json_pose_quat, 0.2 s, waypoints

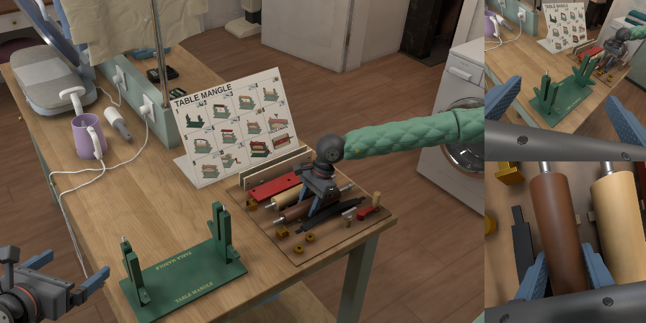R 744 -217 27, 1 34 -94, 100 -5 0, 43. L 629 471 365, 53 -76 -37, -82 -58 0, 110. Base. Camera 1 536 1032, 64 -45 -62, -58 -81 -1
{"right": {"position": [0.744, -0.217, 0.027], "rotation": [0.120, -0.715, -0.678, -0.124], "gripper": 0.043}, "left": {"position": [0.629, 0.471, 0.365], "rotation": [0.259, 0.736, -0.381, 0.497], "gripper": 0.110}, "base": [0.000, 0.000, 0.000]}

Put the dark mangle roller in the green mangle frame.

{"right": {"position": [0.744, -0.217, 0.033], "rotation": [0.118, -0.715, -0.678, -0.124], "gripper": 0.033}, "left": {"rotation": [0.258, 0.736, -0.381, 0.497]}}
